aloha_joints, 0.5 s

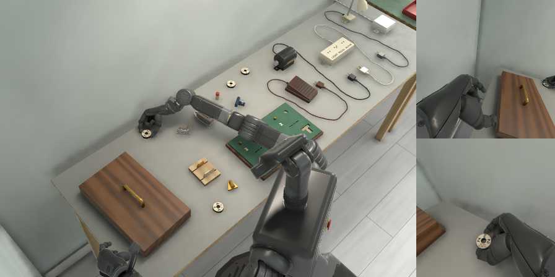R joints 60 32 -26 51 83 -57 4, 699 -267 13, 3 72 -69, 100 -4 0, 23, tips 16 20 124, 15 74 125, 6 43 68, -10 41 60, -21 40 55. L joints 31 43 12 124 68 -87 55, 478 261 181, 15 -70 -70, -98 -21 0, 38, tips 15 -10 124, 15 -83 125, 7 -44 74, -10 -40 66, -21 -39 60. Torso joints 192. Base. Camera 59 637 1406, 23 -56 -80, -91 -41 3
[0.546, 0.748, 0.203, 2.158, 1.179, -1.514, 0.962, 0.39, 0.015, -0.010, 0.124, 0.015, -0.083, 0.125, 0.007, -0.044, 0.074, -0.010, -0.040, 0.066, -0.021, -0.039, 0.060, 1.048, 0.552, -0.446, 0.885, 1.456, -1.001, 0.072, 0.24, 0.016, 0.020, 0.124, 0.015, 0.074, 0.125, 0.006, 0.043, 0.068, -0.010, 0.041, 0.060, -0.021, 0.040, 0.055, 0.192, 0.000, 0.000, 0.000]

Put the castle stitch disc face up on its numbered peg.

[0.549, 0.750, 0.205, 2.162, 1.182, -1.517, 0.966, 0.40, 0.014, -0.010, 0.124, 0.014, -0.084, 0.125, 0.006, -0.044, 0.075, -0.009, -0.040, 0.066, -0.021, -0.039, 0.061, 0.995, 0.719, -0.462, 1.185, 1.443, -1.024, 0.333, 0.09, 0.016, 0.024, 0.124, 0.015, 0.069, 0.124, 0.006, 0.044, 0.068, -0.010, 0.041, 0.060, -0.021, 0.040, 0.054, 0.191, 0.000, 0.000, 0.000]
